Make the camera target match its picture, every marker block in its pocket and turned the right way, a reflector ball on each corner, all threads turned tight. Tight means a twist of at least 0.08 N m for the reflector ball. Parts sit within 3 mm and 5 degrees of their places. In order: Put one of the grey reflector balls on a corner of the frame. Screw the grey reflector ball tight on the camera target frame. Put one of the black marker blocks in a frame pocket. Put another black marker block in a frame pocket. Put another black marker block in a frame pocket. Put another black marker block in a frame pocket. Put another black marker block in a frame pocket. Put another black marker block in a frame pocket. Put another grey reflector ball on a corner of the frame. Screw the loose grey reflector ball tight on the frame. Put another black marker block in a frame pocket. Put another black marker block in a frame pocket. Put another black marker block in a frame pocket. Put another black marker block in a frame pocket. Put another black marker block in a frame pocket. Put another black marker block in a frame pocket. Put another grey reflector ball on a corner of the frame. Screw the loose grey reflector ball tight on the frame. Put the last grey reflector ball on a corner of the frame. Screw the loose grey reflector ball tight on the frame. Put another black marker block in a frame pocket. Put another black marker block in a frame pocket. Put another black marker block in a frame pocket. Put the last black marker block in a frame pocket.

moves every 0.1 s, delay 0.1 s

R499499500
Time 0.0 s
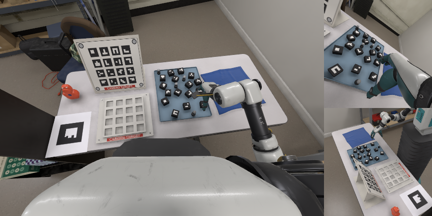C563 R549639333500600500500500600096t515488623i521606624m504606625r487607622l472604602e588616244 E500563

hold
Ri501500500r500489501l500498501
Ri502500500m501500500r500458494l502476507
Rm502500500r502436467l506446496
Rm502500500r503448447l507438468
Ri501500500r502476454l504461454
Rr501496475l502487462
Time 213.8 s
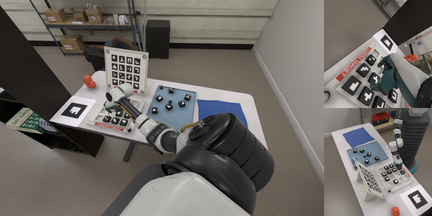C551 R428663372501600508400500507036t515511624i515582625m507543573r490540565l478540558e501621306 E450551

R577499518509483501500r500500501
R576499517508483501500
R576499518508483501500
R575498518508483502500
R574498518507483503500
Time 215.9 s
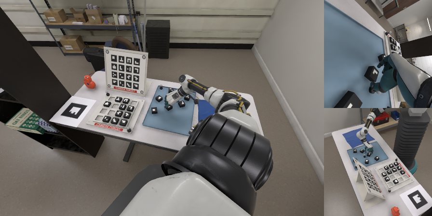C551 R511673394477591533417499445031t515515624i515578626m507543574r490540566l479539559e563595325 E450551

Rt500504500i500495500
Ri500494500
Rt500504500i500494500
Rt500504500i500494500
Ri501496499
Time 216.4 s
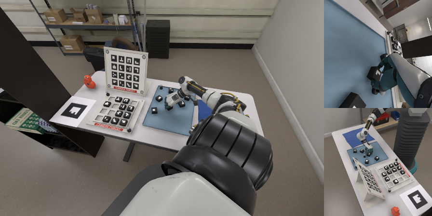C551 R511676394477591534417500445024t515519624i515571626m507543574r490540566l479539559e561597324 E450551

R500497499t501511498i502489497m500500498r500500498l500500498
R500490499t501518496i502483495m500500497r500500497
R499480499t501519495i502482495m500500497l501500497
R499468499t501520495i502481495m500500497r500500497
R497463498m500500497r500500497l501501498
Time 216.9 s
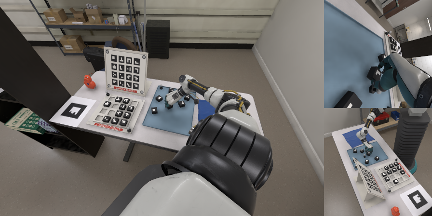C551 R511671394477591534417500445021t515520624i515570625m507543571r490540563l479540557e564594325 E450551

R489468498500502500500t501519496m500500497l500500498
R478478498500505500500m500500497r500500497l500500498
R462488499500509500500
R448495499500512500500m500500497r500500497l500501498
R437498499500515500500
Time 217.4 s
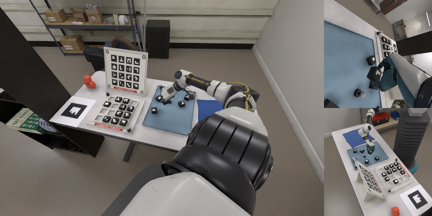C551 R498660394481592536411500454021t515521624i515570625m507543567r491540559l479540554e566590326 E450551

R433498499501516500500m500500497r499501498l500501498
R429498499501517500500
R428498499501517500500
R428498500501518500500m500501499r500501499l500501499
R427499500501518500500
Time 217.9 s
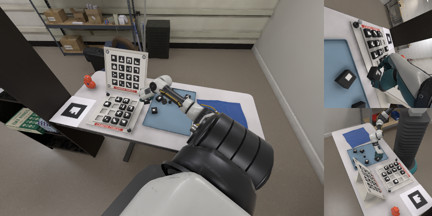C551 R468660394491592539402500478021t515521624i515570625m507543564r490541557l478541552e546611320 E450551

R426499499501518500500
R425499499500518499500m500501499r500502499
R426498499500518499500
R428499498501517500500
R438502497501514500500
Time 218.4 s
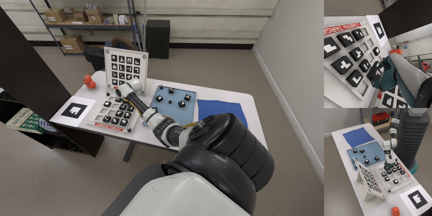C551 R429660395505592539401500512022t515521624i515570625m507545562r490543556l478542551e496617311 E450551

R451507497501511499500
R469515498501507499500
R483521498501504500500
R494522498501502500500
R499517498
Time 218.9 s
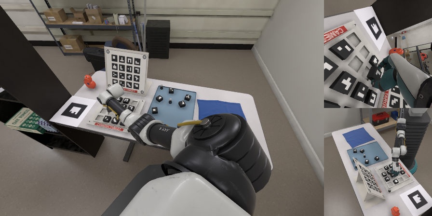C551 R415667395510592539403500524022t515521624i515570625m507545562r490543556l478542551e481609310 E450551

R501509497
hold
hold
R500498499
hold
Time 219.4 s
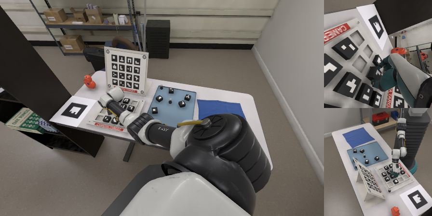C551 R414670395510591539403500524022t515521624i515570625m507545562r490543556l478542551e480608310 E450551

hold
R500499499
R499500500
R498502500
R499503499
R500505498
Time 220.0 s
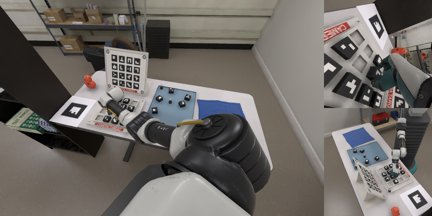C551 R414672395510591539403500524022t515521624i515570625m507545562r490543556l478542551e479606311 E450551

R500505498
R501505499
hold
hold
hold
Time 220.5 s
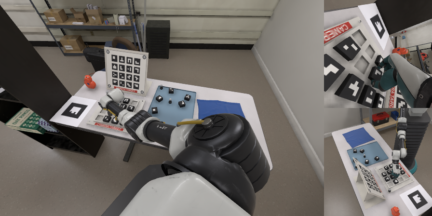C551 R413673395510591540403500524022t515520624i515569625m507545562r490543556l478542551e478605312 E450551

R501500500
R501499498
R501498497
R500500498
R500500499
R500500499
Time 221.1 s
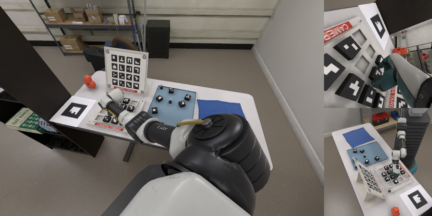C551 R414674394510591539403500524022t515520624i515569625m507545562r490543556l478542551e478606310 E450551

R501500500
hold
hold
Rt502519496i503483496
Rt500509499i501492499
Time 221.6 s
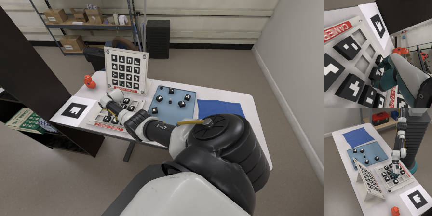C551 R413674395510591539403500524022t515520624i515569625m507545562r490543556l478542551e477605312 E450551

R501501499t500499500i500501500
R501501499t500498500i500503500
R501499499t500496500i500505500
R501491499t500491500i500512500m500499503r500498502l500499502
R503482499t500490500i500514500m500498507r500499504
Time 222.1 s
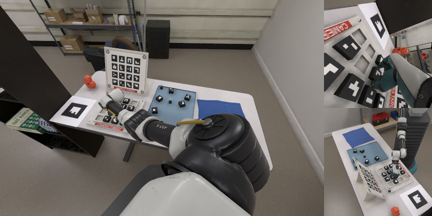C551 R414673395510591539403500524030t515515624i515574625m507545563r490543556l478542551e478605311 E450551

R510472501500500500500t500495500m500499508r500498507l501498506
R520470502499501500500t501500500m500499507l500499503
R537477505498502500500i500499500m500500505r500500504
R552488507498503501500m500500504r500500502l500500502
R566496510497504501500t500501500i500497500r500500502
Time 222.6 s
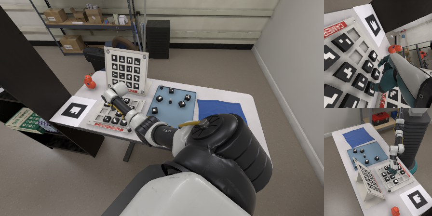C551 R427663397510592537404500527037t515511624i515583625m507543573r490541563l478540556e492615310 E450551

R572498512497504501500
R575498513496504501500r500500502l500500502
R576498512496505501500r500499501
R576498512497505501500
R576498512497505501500l501499501
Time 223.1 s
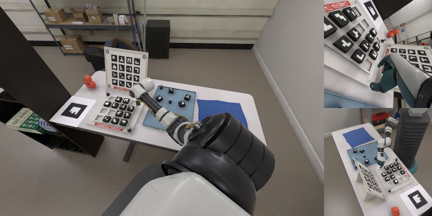C551 R464663403511594531406500534036t515512624i515582625m507543574r490540566l478540559e525619315 E450551

R576498513497504501500
R576498513496504501500
R575498512496505501500
R575497512497505501500
R574498512497504501500
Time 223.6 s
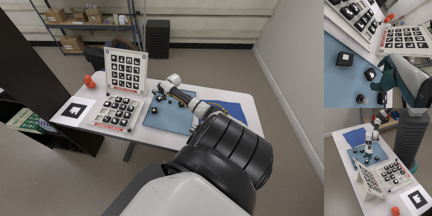C551 R501663410511596525409500541036t515512624i515582625m507543574r490540566l479539560e558603321 E450551

R573498512497504501500
R572498511497505501500
R569498511497505501500
R561499509498504501500
R551500508498503501500
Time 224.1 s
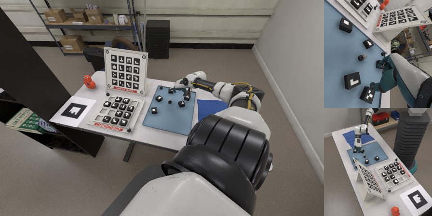C551 R536663416511597520412500548036t515512624i515582625m507543574r490540566l479539560e572581326 E450551

R536506505498502501500
R521513502
R509516499
R501513498
R499506497
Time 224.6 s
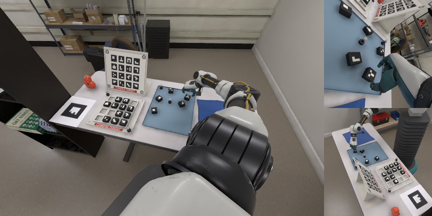C551 R547669418510598518413500549036t515512624i515582625m507543574r490540566l479539560e568586327 E450551

R499501497
R499498498500501500500
hold
hold
R499506498t500505500i500495500
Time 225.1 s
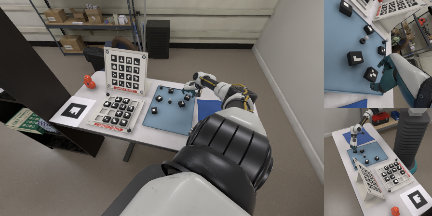C551 R547670418510598518413500550036t515512624i515582625m507543574r490540566l479539560e567587327 E450551

R499513498
R499513498i500495500
R499506498t500504500i500495500
R499501498t500504500i500495500
Rt500504500i500495500
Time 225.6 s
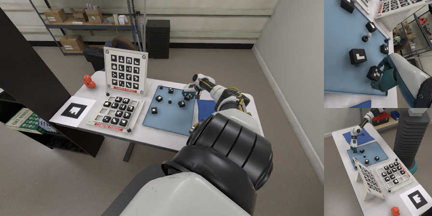C551 R547676417510598518413500550027t515518624i515575625m507543574r490540566l479539560e563592327 E450551

Rt500504500i500495500
Rt500504500i500498500
Rt500506499i501494499m500500499l500500499
R499496498t501513497i502487497m500500497r500500497l500500498
R500488498t501518495i502481495l501500497
R500478498t501518496m500500497r500500497
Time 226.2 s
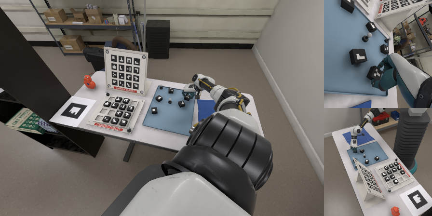C551 R547675417510598518413500550021t515521624i515571625m507543572r490540564l479539558e564591327 E450551

R500467498t501518496i502481495m500500497r500500497l501501497
R498462497m500500497r500500497
R494467496500502499500m500500497r500500497l500500498
R488477494499504499500m500500497r500500497l500500498
R482488491498506498500
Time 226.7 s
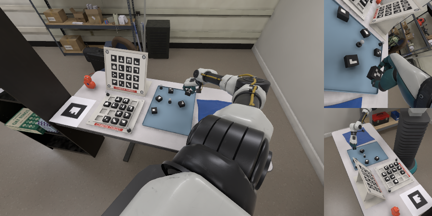C551 R546661417511598518414501551021t515522624i514571625m507543568r491540560l479540555e573577328 E450551

R476493489497508497500m500500497r500501498l500501498
R471496486497509497500
R467496485497511497500
R461497481496513497500m500501498r499501499l500501499
R453496479495516496500
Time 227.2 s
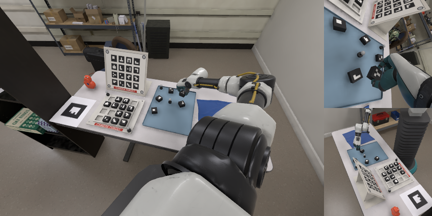C551 R531659410519598509424509565021t515521624i514571625m507544564r490541558l479541552e575576326 E450551

R447495477495519495500
R442495477494521495500m500501499r500501499l500501499
R438495475493522495500
R434496473491522495500
R432496472490523495500r500502499
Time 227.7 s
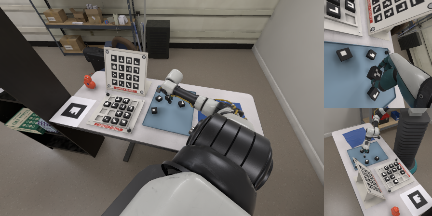C551 R506658399526596492449521584022t515521624i514571625m507545562r490542556l478542551e560602320 E450551

R431496471490524496500
R435496472490522497500
R442497474491520497500
R455497479493515498500
R469498485495510499500
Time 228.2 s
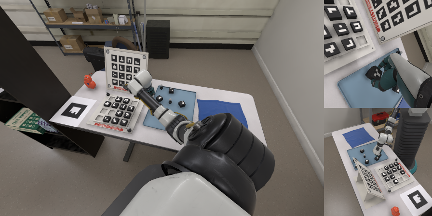C551 R475656385522592467485537592022t515521624i514571625m507545562r490543556l478542551e517619315 E450551

R484498491497506500500
hold
hold
hold
hold
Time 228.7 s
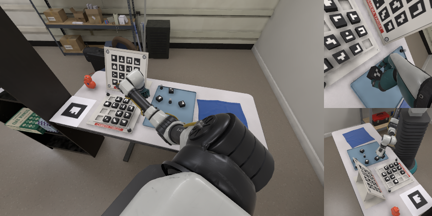C551 R469656383520590462491540591022t515521624i514571625m507545562r490543556l478542551e506618314 E450551

hold
B505499502
B515498505
B525498508
Rt500518496 B532497510
B539496513
